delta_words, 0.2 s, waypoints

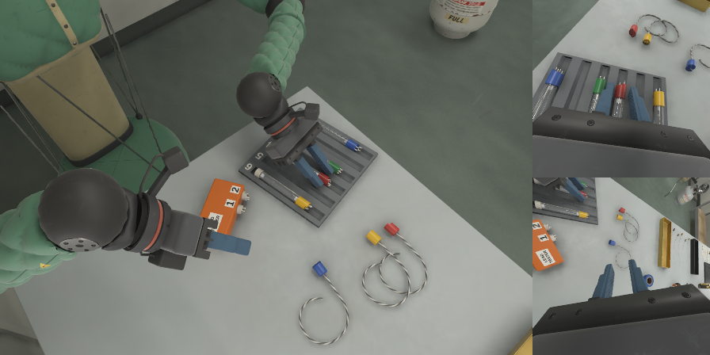R -66 534 206, 69 72 8, 68 -61 -41, 27. L 87 721 428, 59 64 -49, -63 0 -77, 27. Camera 746, -3 86 51, 100 4 0

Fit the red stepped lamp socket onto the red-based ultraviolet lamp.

R right 0 L right 0 close 27
